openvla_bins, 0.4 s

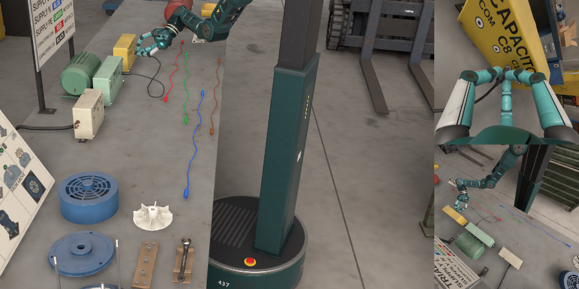R -338 -410 2223, -88 40 25, -21 -81 55, 9, tips 0 -17 152, 5 3 147, -14 8 152. Base. Camera 815, 5 -87 -49

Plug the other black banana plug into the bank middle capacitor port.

131 131 130 128 117 147 18 128 129 128 128 128 128 128 128 128 128 128 128
